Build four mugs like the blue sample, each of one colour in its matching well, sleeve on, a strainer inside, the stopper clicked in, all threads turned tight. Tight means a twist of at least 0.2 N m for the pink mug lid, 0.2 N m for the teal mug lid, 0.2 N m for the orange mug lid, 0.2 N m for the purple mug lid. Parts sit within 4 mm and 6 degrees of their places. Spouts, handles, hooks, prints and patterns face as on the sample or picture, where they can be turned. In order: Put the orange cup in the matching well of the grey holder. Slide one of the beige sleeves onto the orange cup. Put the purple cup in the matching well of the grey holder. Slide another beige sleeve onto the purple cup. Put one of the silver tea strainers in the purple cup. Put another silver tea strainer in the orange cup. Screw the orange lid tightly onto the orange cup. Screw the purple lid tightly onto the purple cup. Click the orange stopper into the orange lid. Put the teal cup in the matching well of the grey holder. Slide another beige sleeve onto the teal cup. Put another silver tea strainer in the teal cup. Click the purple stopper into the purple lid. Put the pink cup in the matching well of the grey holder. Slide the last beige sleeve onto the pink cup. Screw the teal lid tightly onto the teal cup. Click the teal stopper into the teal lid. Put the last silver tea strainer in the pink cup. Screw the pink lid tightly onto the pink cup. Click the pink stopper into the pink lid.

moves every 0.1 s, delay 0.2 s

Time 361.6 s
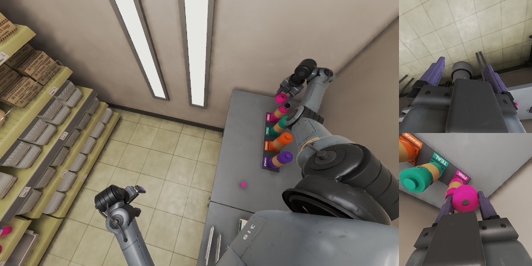C565 R622678389500600501441499581058e595619318 L421694253500600500569500572094e472651178 E454565

R514509494500488500500e509504491
R504506498500494500500
R500502500
R500500500
hold
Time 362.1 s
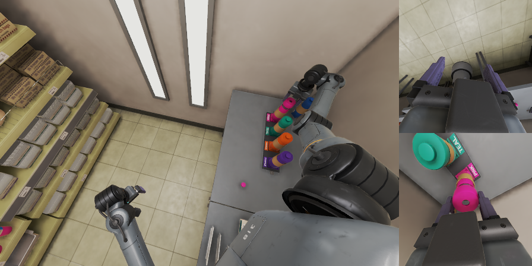C565 R632681385500600500423500563058e601620314 L421694253500600500569500572094e472651178 E454565

hold
R500502501
R501504501
R501507500e500504496
R500511500e499506494
R499511500e500504495
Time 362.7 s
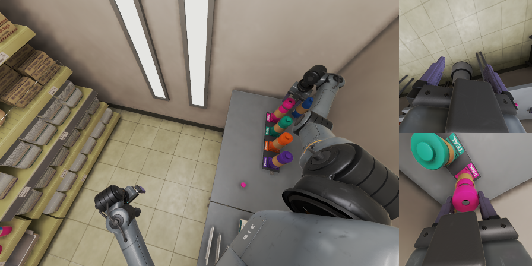C565 R632682385500600500423500564058e602620313 L421694253500600500569500572094e471651178 E454565

R500507500
R501505500
R500504500
hold
hold
